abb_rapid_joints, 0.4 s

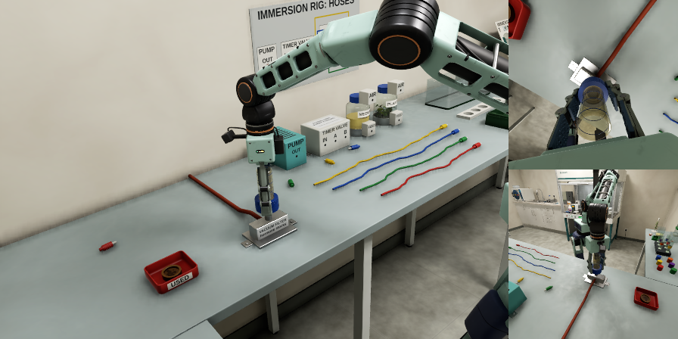R joints -2 55 -42 74 38 64 137, 592 -221 97, 0 0 -100, -2 -100 0, 56. Torso joints 396. Base. Camera 528 673 607, 9 -90 -43, -99 -5 -10
MoveAbsJ [-2.3,55.4,-42.4,74.3,38.1,64.5,137.1], vmax, fine, tool0;
g_MoveTo 56.0;
Set_torso [395.8];
Set_base [0.0,0.0,0.0];

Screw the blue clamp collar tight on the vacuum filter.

MoveAbsJ [-4.2,57.4,-46.9,73.9,42.4,66.7,161.8], vmax, fine, tool0;
g_MoveTo 47.7;
Set_base [0.2,-0.1,0.0];
